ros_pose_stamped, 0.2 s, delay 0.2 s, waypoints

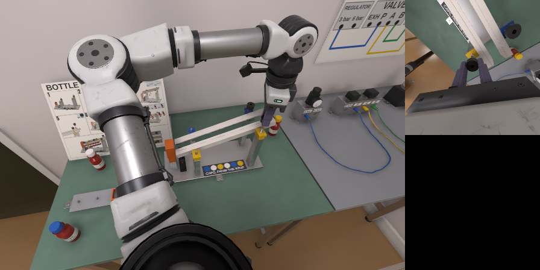R 587 -281 257, 0 -1 -100, 91 -41 0, 25. Base. Camera 246 -17 625, 64 -14 -75, -21 -98 0
pose: {position: {x: 0.5874, y: -0.2810, z: 0.2567}, orientation: {x: 0.840, y: 0.543, z: -0.003, w: 0.004}}
gripper: {position: 0.0252}
base: {forward: 0.0000, left: 0.0000, turn_left: 0.000}

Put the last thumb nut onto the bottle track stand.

pose: {position: {x: 0.5886, y: -0.2807, z: 0.2366}, orientation: {x: 0.842, y: 0.539, z: -0.004, w: -0.001}}
gripper: {position: 0.0146}
base: {forward: -0.0001, left: 0.0001, turn_left: 0.000}
